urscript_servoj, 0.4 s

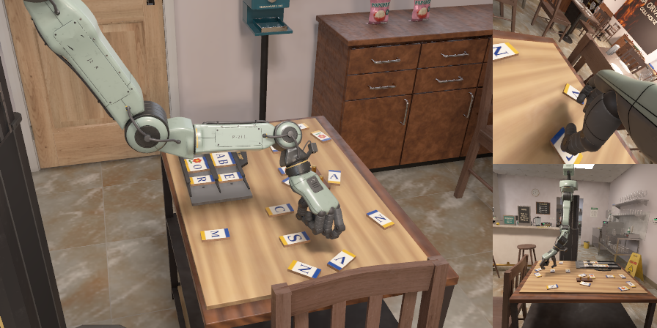R joints -11 21 66 -36 -72 66, 679 5 60, -3 -4 -100, 65 -76 1, 31, tips 21 21 131, 21 91 132, 8 52 90, -14 48 79. Torso joints 796. Base. Camera 470 -1107 944, 2 85 -52, 100 -1 1
servoj([-0.1847, 0.3690, 1.1458, -0.6197, -1.2534, 1.1508])
rq_move(185)
set_thumb([0.021, 0.021, 0.131])
set_index([0.021, 0.091, 0.132])
set_middle([0.008, 0.052, 0.090])
set_ring([-0.014, 0.048, 0.079])
set_torso([0.796])
set_base([0.000, 0.000, 0.0000])

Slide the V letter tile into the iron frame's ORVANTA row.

servoj([-0.0303, 0.4488, 0.9947, -0.5465, -1.0122, 0.9836])
set_middle([0.008, 0.053, 0.089])
set_base([0.000, 0.000, -0.0002])
